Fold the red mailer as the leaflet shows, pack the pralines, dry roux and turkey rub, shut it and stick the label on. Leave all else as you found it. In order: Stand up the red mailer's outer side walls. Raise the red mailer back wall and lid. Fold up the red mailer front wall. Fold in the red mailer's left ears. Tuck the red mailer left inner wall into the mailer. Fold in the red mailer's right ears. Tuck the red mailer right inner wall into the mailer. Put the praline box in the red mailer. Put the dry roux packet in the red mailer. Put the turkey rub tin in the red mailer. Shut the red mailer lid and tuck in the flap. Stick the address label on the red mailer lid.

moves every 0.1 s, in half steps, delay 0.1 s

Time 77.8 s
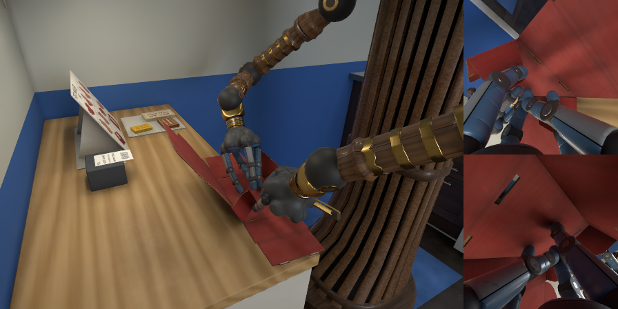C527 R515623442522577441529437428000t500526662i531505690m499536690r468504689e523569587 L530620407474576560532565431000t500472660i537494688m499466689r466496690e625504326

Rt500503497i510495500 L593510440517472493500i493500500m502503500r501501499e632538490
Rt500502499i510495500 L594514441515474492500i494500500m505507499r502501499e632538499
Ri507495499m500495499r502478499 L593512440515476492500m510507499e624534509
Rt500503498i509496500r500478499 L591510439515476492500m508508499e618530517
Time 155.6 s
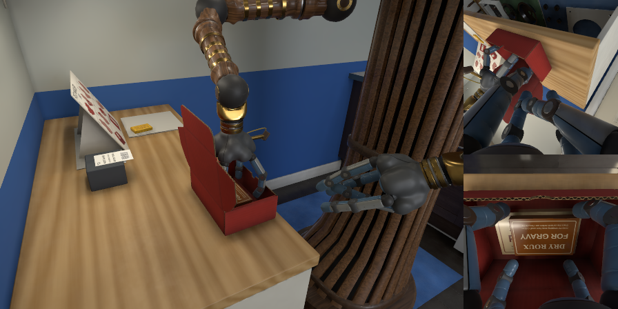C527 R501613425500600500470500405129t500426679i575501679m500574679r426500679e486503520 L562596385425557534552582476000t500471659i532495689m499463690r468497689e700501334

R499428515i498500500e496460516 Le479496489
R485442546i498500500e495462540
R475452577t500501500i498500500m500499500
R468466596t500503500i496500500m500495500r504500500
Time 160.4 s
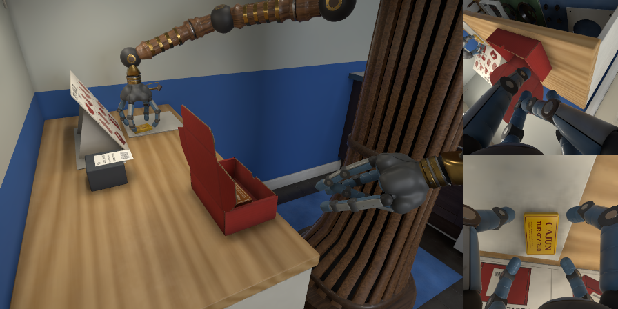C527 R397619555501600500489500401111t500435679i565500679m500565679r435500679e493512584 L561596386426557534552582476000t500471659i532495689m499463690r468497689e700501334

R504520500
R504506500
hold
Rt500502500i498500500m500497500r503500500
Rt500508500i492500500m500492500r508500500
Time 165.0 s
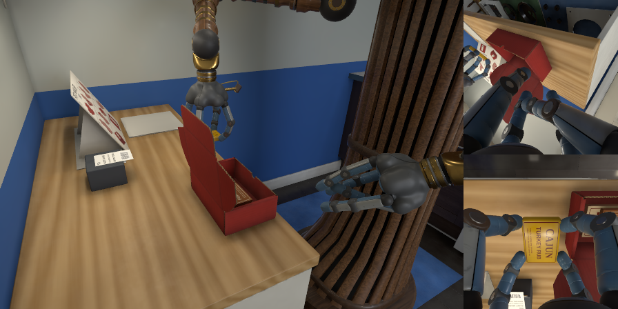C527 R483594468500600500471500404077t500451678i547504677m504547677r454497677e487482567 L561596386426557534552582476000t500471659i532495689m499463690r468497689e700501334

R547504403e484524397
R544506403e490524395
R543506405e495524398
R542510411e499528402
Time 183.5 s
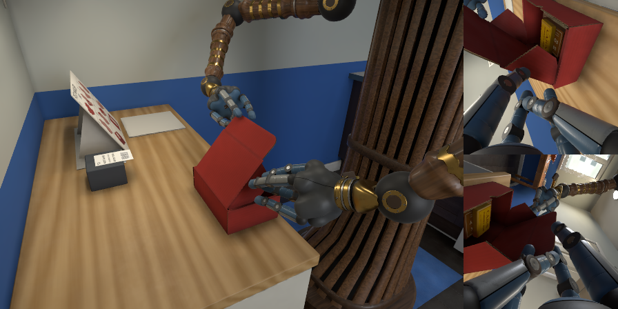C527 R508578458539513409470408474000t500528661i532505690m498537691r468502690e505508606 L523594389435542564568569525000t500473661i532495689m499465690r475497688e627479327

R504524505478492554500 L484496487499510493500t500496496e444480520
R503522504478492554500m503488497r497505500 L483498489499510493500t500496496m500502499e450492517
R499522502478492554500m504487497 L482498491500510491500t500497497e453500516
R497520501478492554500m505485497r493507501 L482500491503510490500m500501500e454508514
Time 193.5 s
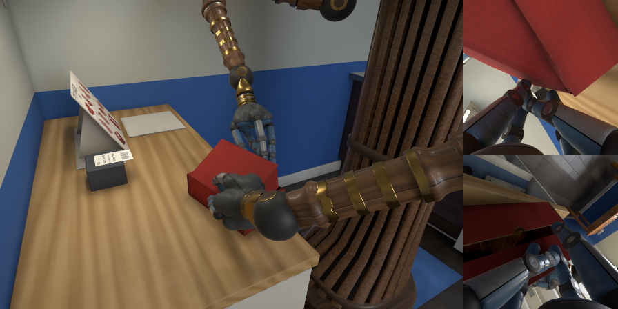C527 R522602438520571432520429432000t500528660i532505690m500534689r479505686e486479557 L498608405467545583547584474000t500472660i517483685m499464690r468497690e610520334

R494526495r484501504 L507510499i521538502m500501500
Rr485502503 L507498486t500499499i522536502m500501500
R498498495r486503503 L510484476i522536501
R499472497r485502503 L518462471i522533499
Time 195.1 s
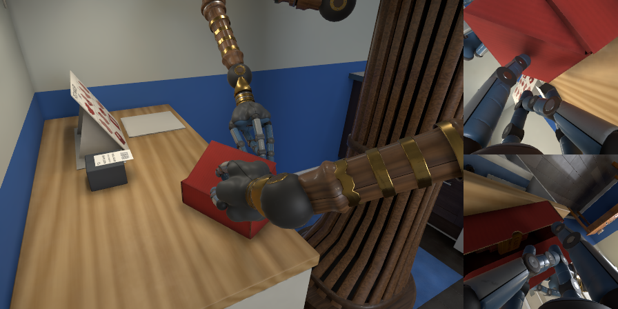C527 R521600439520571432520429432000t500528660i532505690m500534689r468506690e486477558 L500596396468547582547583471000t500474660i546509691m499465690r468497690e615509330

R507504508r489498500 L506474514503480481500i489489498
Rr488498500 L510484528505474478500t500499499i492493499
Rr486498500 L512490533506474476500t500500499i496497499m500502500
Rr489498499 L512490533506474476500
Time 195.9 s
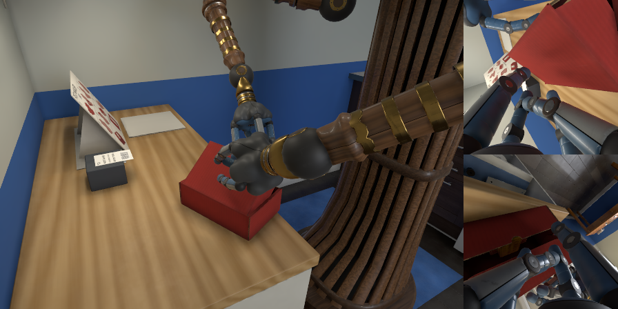C527 R522600440520571432520429432000t500528660i532505690m500534689r458503689e486478560 L502588405458553573575566495000t500473660i532495689m499465690r468497690e616489329

Rr501500501 L507488526506474476500
Rr502500501 L508488524504474475500
Rr502500501 L505488525503474477500
Rr502500501 L506488528505472478500m500503499
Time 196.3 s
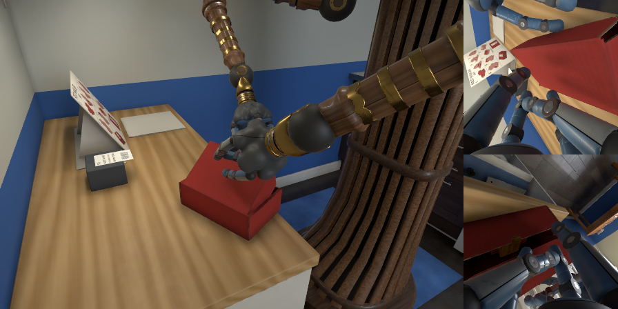C527 R522600440520571432520429432000t500528660i532505690m500534689r461503690e486478560 L503585411454560565586548517000t500473660i532495689m499463690r468497690e612477332

Rr502500500 L508492531503472477500
Rr502501500 L513494539502472479500
Rr500501500 L516496547501472480500t500499499
Rr500501500 L520498549500474482500t500498499
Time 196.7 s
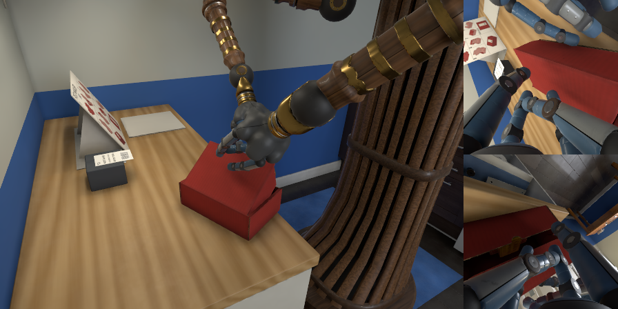C527 R522600440520571432520429432000t500528660i532505690m500534689r465503690e486477560 L504583417451566557587532537000t500472660i532495689m499465690r468497690e606466337

Rr501501500 L515500533499484488500
Lt500499499
Rr502502500 Lt500498499
L504502502500500500500r500504500
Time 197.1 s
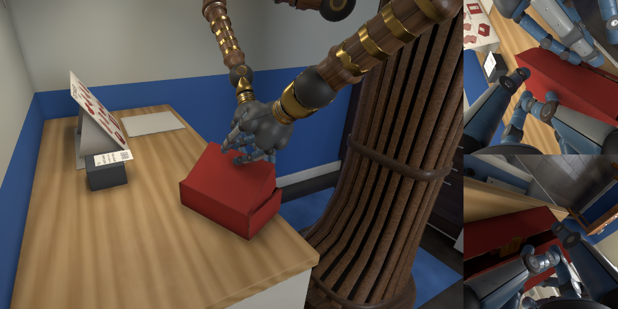C527 R522600441520571432520429432000t500528660i532505690m500534689r467503689e486477560 L507583424450571550584525548000t500471660i532495689m499464690r468493690e601461341

Rr500502500 L504502502t500499499r499505500
Lt500499499
Rr498501501 Lr499506500
Rr497501501
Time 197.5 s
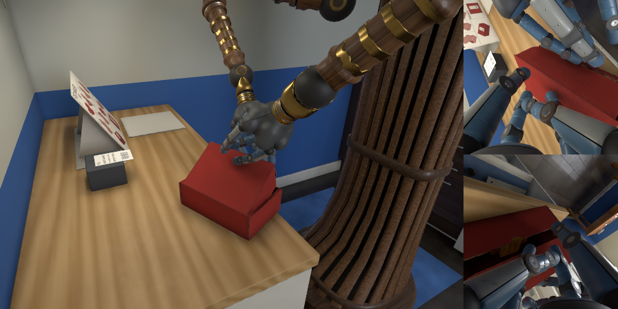C527 R522600440520571432520429432000t500528660i532505690m500534689r470504689e486477560 L507583424450571550584525548000t500471660i532495689m499464690r468494689e601460341

Lr500506500
R501500498r496501501 L504506502m500502500r500506500
R498498495 L505510503r501507500
R495498493r495502501 L505510503m500502500
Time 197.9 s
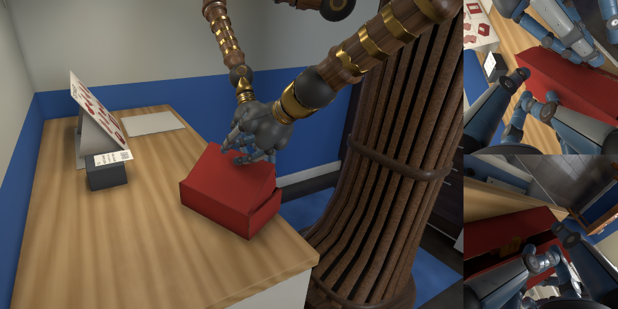C527 R522600440520571432520429432000t500528660i532505690m500534689r470503689e486477559 L507583424450571550584525548000t500471660i532495689m499463690r469495689e601461341

R494502490 L507510504
R496506491 L508512506
R497510494 L507512508m500504499
R499516497r494501501 L509514509r498504501
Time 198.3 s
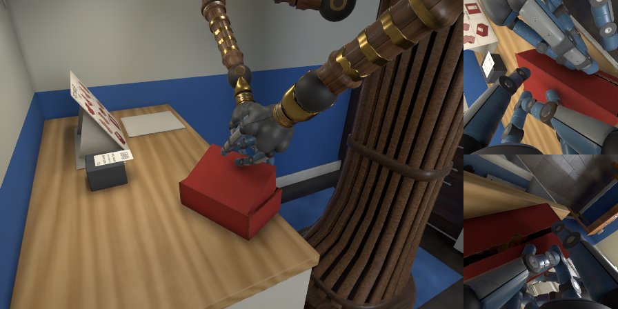C527 R521600439520571432520429432000t500528660i532505690m500534689r470503689e486477558 L507585424450571550584525548000t500471660i532495689m499462691r471497689e601463340

R501520498 L511516510
R503518499r493502501 L509516509m500502500r496504501
R503514499r492502501 L509516509r496504501
R502510501r492503501 L509518509r495504501
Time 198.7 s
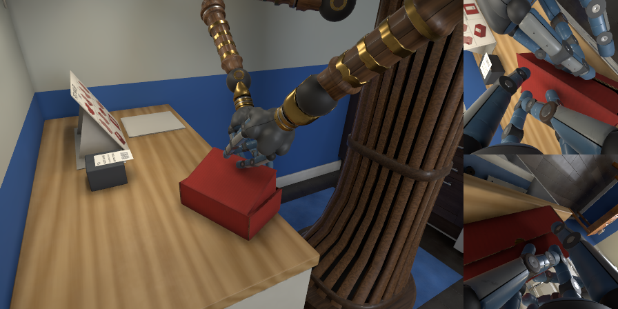C527 R521604438520571432520429432000t500528660i532505690m500534689r470502689e486481557 L508588426450571550584525548000t500471660i532495689m499463690r471497689e601466340

R502508501 L509518509m500505499r495505502
R502506501 Lr495505502
Rr492504502 L504506505t500499499r495505501
Lr498506500
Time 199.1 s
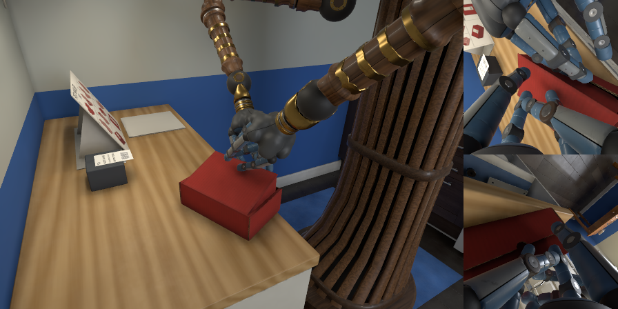C527 R521605438520571432520429432000t500528660i532505690m500534689r469502689e485482557 L509590427450571550584525548000t500472660i532495689m499463691r470496690e600469339

Lr493506501
Rr495504501
Rr495504501 Lt500499499r488504502
R504500502 Lr487503502
R514498512 Lt500500499r486503502
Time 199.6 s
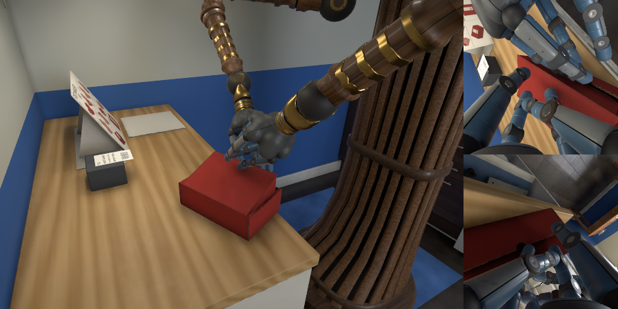C527 R521606438520571432520429432000t500528660i532505690m500534689r468503689e485482557 L509591427450571550584525548000t500472660i532495689m499463691r474498689e600469339

R527496521 L504508502m500503499r486503502
R543502521r496503501e499506502 L506518505t500500499r485503501
R556512514r503498500e497520489 L508528506t500500499r485502501
R560522498r505497499e493530471 L508532506m500501500r487501500
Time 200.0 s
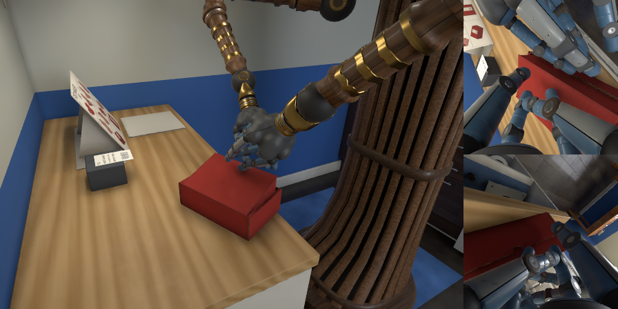C527 R526605442520571432520429432000t500528660i532505690m500534689r463507690e486483560 L510592428451571550584525548000t500473660i532495689m499464690r471498690e600471339

R556526484 L506530506t500499499r491501500
R549526472 L505528503r492501501
R537524465 L506526501m500502499r493501501
R526520468 L504522500m500503499
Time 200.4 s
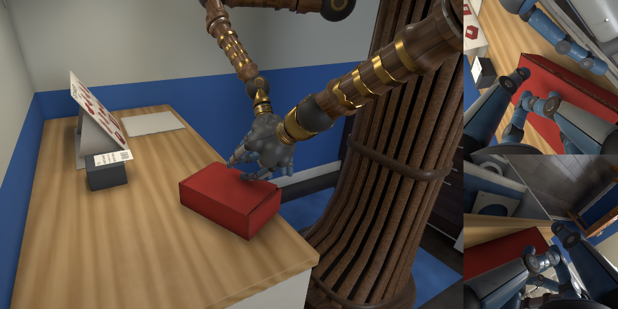C527 R537610439520571432520429432000t500528660i532505690m500534689r468504689e484491553 L511598429451571551584525548000t500473660i532495689m499464690r465498688e599478337

R516514474 L504518502m500502500r494500502
L504514502t500498499r494500503
R504502497 L501512503r493501503
Lt500499499m500504499r492502503
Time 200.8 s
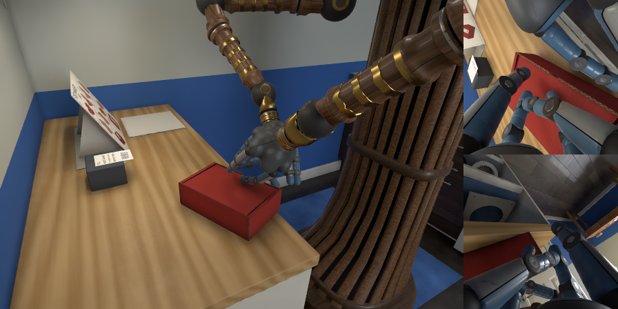C527 R541613433520571432520429432000t500528660i532505690m500534689r468504689e483495546 L511601429450571550584525548000t500473660i532495689m499463691r470496687e599481337

L500502504r491502503
L500480500
L501462494r492502503
L501470494r496500502
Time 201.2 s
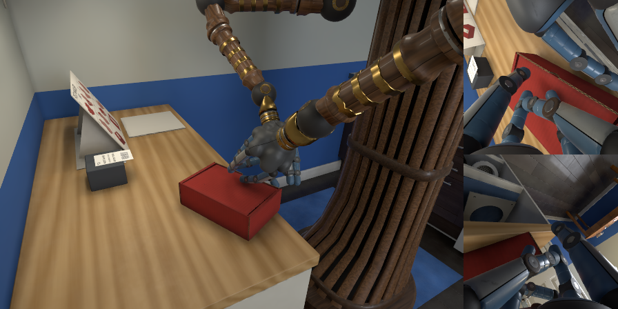C527 R541613433520571432520429432000t500528660i532505690m500534689r468504689e483495546 L511600429451571550584525548000t500473660i532495689m499465690r467497689e599479337

Lr503499500
R502502501 Lr505499499
L502500501
hold
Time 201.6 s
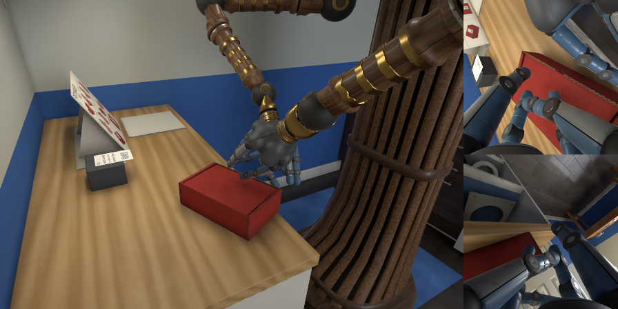C527 R541613433520571432520429432000t500528660i532505690m500534689r468504689e483495546 L511596428451571550584525548000t500473660i532495689m499465690r466497690e600475338

hold
R490502488 L509478487
R481504476 L513458471499502502500
R485502469500508500500 L513468459495510509500
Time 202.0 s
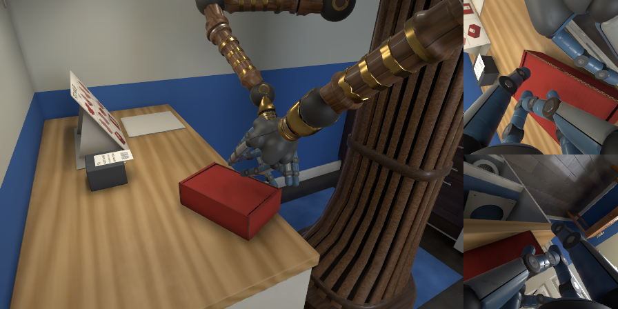C527 R539613431520571432520429432000t500528660i532505690m500534689r468504689e483495545 L511592425450571550584525548000t500473660i532495689m499465690r468497690e601473337

R492502464500516500500 L507492456492520516500
R496502460500520500500 L504506454489526521500
R497502458500520500500e501516460 L502508454488526523500m500502499
R496502460499520502500e503512456 L501508451489526521500e511520492
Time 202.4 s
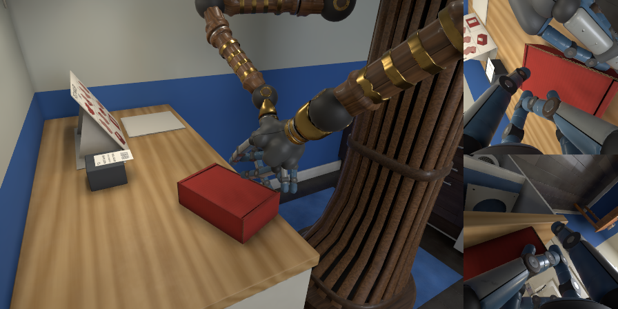C527 R536613423512571430511429430000t500528660i532505690m500534689r470503689e483497540 L512590416450568553586539532000t500473660i532495689m499465690r468497690e610470334

R492500460499522502500e504514459 L503506452489526521500m500501500e528534481
R491500461500522500500r497501501e503518463 L502504454490526524500m500501500e534546477
R489502460500522500500 L503508447487528525500e539550478
R486500459499520502500 L504506450488526523500t500499499m500501500
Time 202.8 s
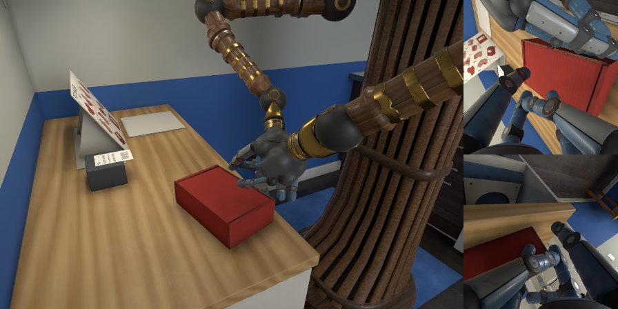C527 R534613414501571429500429429000t500528660i532505690m500534689r469503689e484501532 L513591405449564558583555511000t500473660i532495689m499464690r468497690e618476330

R486500463499520502500 L501506455489524521500m500502500
R499498481499516502500 L501504455489524521500m500502500
R512490504500510500500 L501504455489526521500m500503499
R522472527r499500500 L501504455488526523500t500498499m500505499
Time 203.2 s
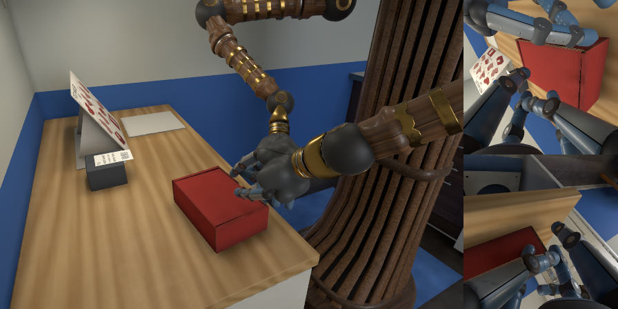C527 R532612408492571430491429430000t500528660i532505690m500534689r468504690e485505526 L513592395451561562573568490000t500473660i532495689m499463691r468497690e627484326

R521452542r501500500e494456524 L501506455488524523500
R507434551e492432537 L500504457489524521500m500503500
R493428555499502502500e494418549 L498502456487524520500t500499499
R476438553497508501500e499438558 L498504456487524520500m500504499
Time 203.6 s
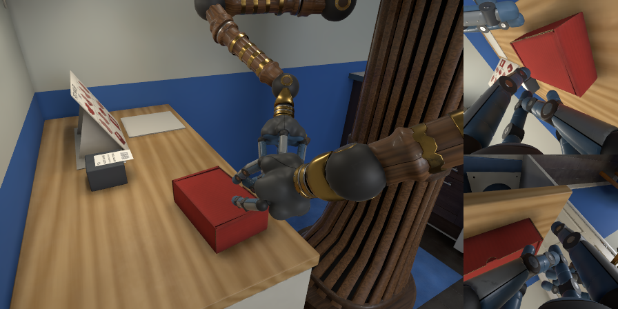C527 R534600417491571430490429430000t500528660i532505690m500534689r468504690e484497531 L513593385453559566556577471000t500472660i532495689m499463691r468497690e633492324

R466454548496514503500 L500504457489524521500t500500499m500503499
R456464549495520502500 L500504457489526521500
R445468552492524503500 L499504459489524521500m500503499
R435474559492524503500e507488585 L499502472493516514500t500499499
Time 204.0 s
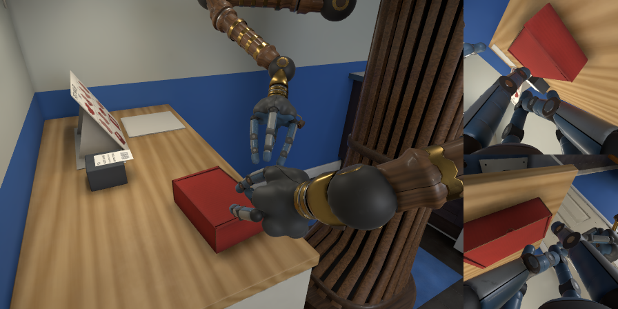C527 R525590427481568429483427434000t500528660i532505690m500534689r468504690e484489545 L512593374457558569536582455000t500473660i532495689m499464690r468497690e636500324

R431478563494524503500 L501502489496508507500
R427482566494524503500 L501500498
R424488566494522503500e519494592
R420492566494520503500e524490583
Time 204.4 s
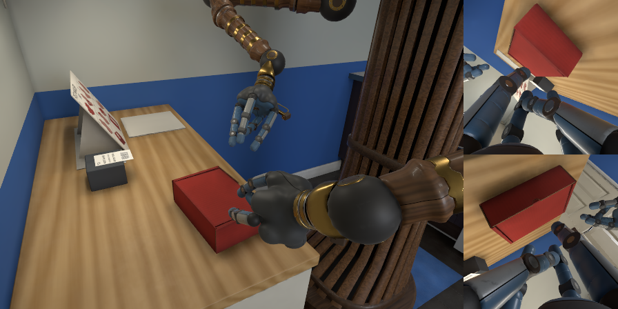C527 R509585441467564431473423442000t500528660i532505690m500534689r468504690e486488566 L512593371458557570529582451000t500473660i532495689m499465690r468497690e636503324

R425496560495518502500e525494572
R455500538497512501500e514498541
R486502513e502496505 Lt500498499
Re496496491
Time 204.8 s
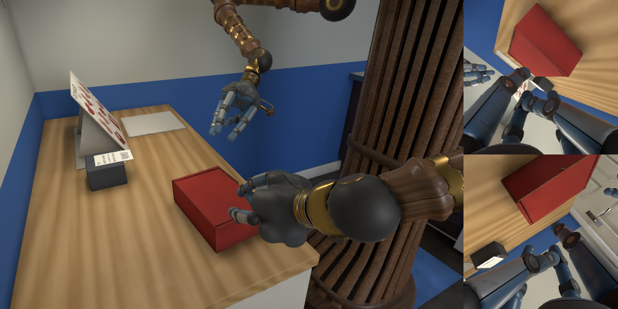C527 R495583451460562433468421447000t500528660i532505690m500534689r468504690e491487582 L512593372458557570529582451000t500473660i532495689m499465690r468497690e636503324

hold
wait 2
L502500501
Lm500502500
hold
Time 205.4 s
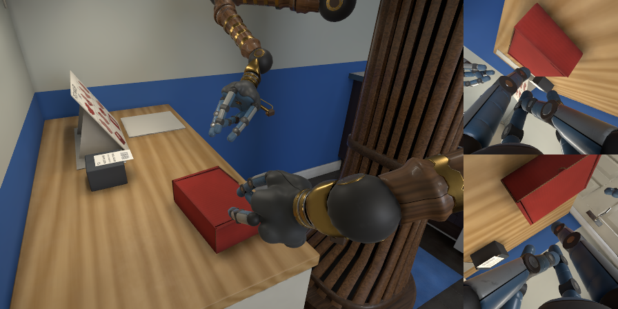C527 R495584451459562433468421447000t500528660i532505690m500534689r468504690e491487582 L512593372458557570529582451000t500472660i532495689m499464690r468497690e636503324

Lm500502500
Lm500504499
hold
Rt500495505i506500501m500502501r493499501
Rt500465522i527499502m500522502r469499502 Lm500502500
Rt500426530i577496491m500543500r422497491
Rt500395518i597495474m500565491r403497473
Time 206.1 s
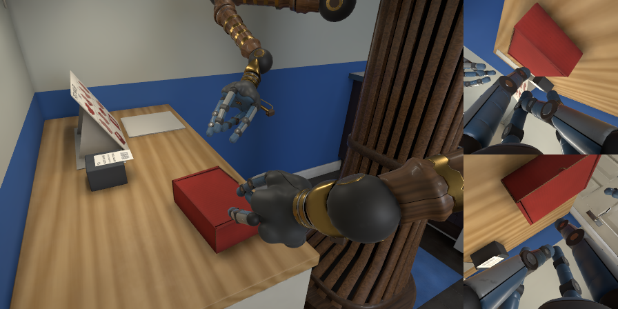C527 R495584451459562433468421447020t500506676i549505692m500546691r450503692e491487582 L512593372458557570529582451000t500472660i532495689m499463691r468497690e636503324

Rt500399496i583496466m500550490r419497466 Lt500500499m500505499
Rm500535489
Rr482500486
Rr494500495 Lt500498498
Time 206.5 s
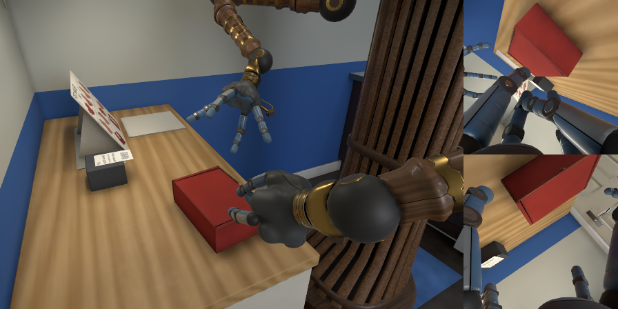C527 R496584451459562433468421447191t500394680i642500661m500605681r357500661e491487582 L512593372458557570529582451000t500473660i532495689m499464691r468497690e636503324

Ri502500498 Lt500497498
R496502503t500504500m501500500
R487504507499504502500t500503500i501500499m500497500 Lt500498498
R479506509497506501500t500506500m500495500 Lt500502501
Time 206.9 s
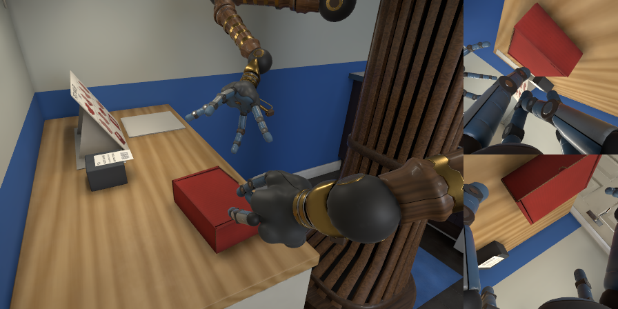C527 R494584451459562433468421447196t500393679i644500660m500609679r354500658e491487582 L512593372458557570529582451000t500472660i532495689m499464691r468497690e636503324

R477506510497506501500 Lt500500499m500503499
R477506510499506502500t500504500m500496500e500504500
R478506511499508502500m500496500e498502499 Lt500499499
R478506511498508504500t500502500m500496500e498506499 L502500501t500499499m500501500
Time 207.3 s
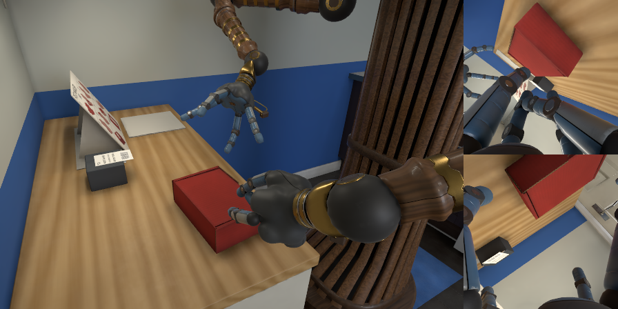C527 R490585453456561434466420450186t500398679i644500659m500604679r354500658e492489585 L512593372458557570529582451000t500473660i532495689m499465690r468497690e636503324

R477506510498506504500t500502500m500496500e499506497
R477504510499506502500t500508500m500492500e499502497
R477506510499506502500t500508500m500496500e499506497 Lm500503499
R477506510499506502500t500509500m500493500e499506497 Lt500498499
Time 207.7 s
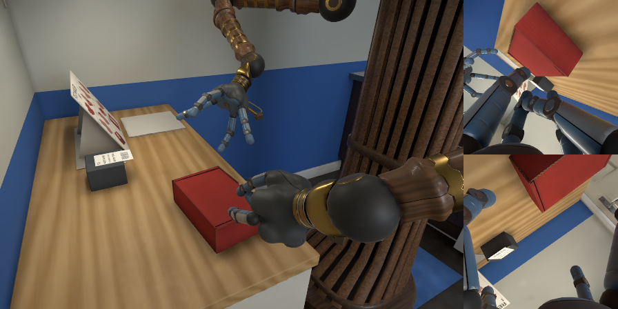C527 R483585455451559436465419453171t500405679i644500659m500595679r354500658e493491587 L512593371458557570529582451000t500473660i532495689m499464690r468497690e636503324

R479506509497508501500t500506500m500496500e498508499
R479506509497508501500t500506500m500491500 Lt500499499
R477506510499506502500t500505500m500496500 Lm500501500
R477506510499506502500t500506500m500492500
